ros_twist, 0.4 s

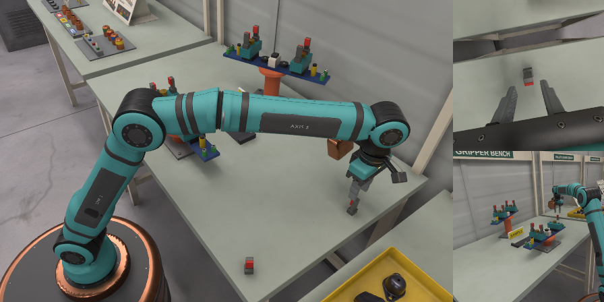R 803 -413 90, 0 0 -100, -98 -21 0, 40. Base. Camera 220 -806 787, 32 67 -67, 90 -44 0

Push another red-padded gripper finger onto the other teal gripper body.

twist: {linear: {x: 0.000, y: 0.001, z: -0.002}, angular: {x: 0.00, y: 0.00, z: 0.00}}
gripper: {position: 0.040}
cmd_vel: {linear: {x: 0.000, y: 0.000}, angular: {z: 0.000}}
